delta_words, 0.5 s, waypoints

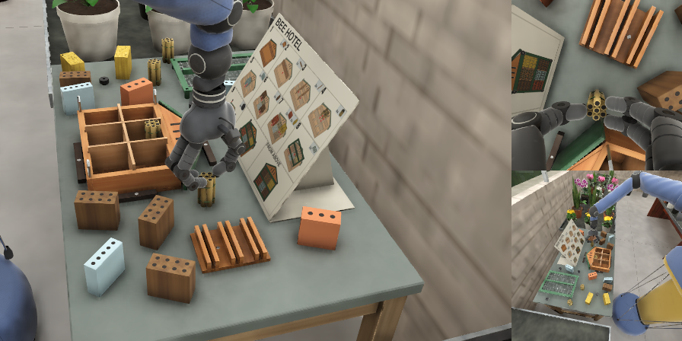R -49 690 889, 0 100 -1, -80 -1 -60, 26, tips 0 -26 158, 15 22 160, -15 23 160. Base. Camera 754, 4 60 80, 100 -7 0

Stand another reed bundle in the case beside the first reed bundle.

R left 3 up 42 away 3 close 15t500511496i500490496m500490496 B500501500
